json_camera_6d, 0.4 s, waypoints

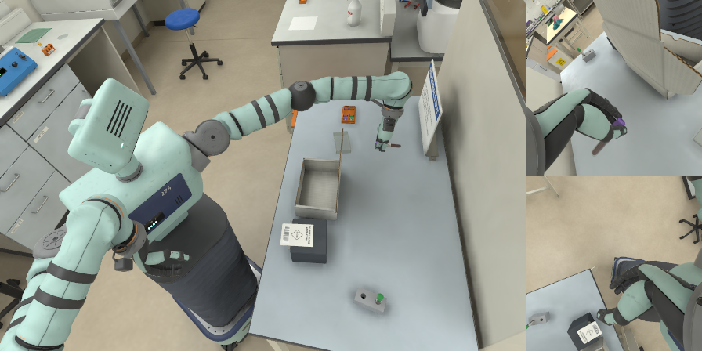R -173 187 649, 86 24 45, -49 63 60, 39, tips 12 13 104, 18 65 105, 3 65 105. L 391 -110 1046, 9 36 93, 14 -93 35, 11, tips 12 -28 105, 17 -51 105, 3 -52 105. Base. Camera 1762, -16 -61 -78
{"right": {"position": [-0.173, 0.187, 0.649], "rotation": [0.140, 0.738, -0.660, -0.487, 0.632, 0.603], "gripper": 0.039, "thumb": [0.012, 0.013, 0.104], "index": [0.018, 0.065, 0.105], "middle": [0.003, 0.065, 0.105]}, "left": {"position": [0.391, -0.110, 1.046], "rotation": [-0.987, -0.097, 0.128, 0.136, -0.927, 0.350], "gripper": 0.011, "thumb": [0.012, -0.028, 0.105], "index": [0.017, -0.051, 0.105], "middle": [0.003, -0.052, 0.105]}, "base": [0.000, 0.000, 0.000]}

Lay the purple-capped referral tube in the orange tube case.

{"right": {"position": [-0.173, 0.187, 0.648], "rotation": [0.139, 0.739, -0.659, -0.486, 0.631, 0.605], "gripper": 0.040, "thumb": [0.012, 0.013, 0.104], "index": [0.018, 0.066, 0.105], "middle": [0.003, 0.066, 0.105]}, "left": {"position": [0.382, -0.164, 1.129], "rotation": [-0.962, 0.225, -0.156, -0.270, -0.871, 0.411], "gripper": 0.000, "thumb": [0.014, -0.042, 0.100], "index": [0.017, -0.042, 0.102], "middle": [0.004, -0.047, 0.103]}, "base": [0.000, 0.000, 0.000]}
